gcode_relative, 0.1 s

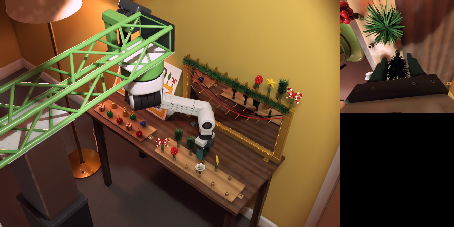R 680 -31 80, 0 0 -100, 100 0 0, 53. Base. Camera -389 -743 1545, 55 48 -69, 65 -76 0

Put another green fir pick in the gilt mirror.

G4 P0
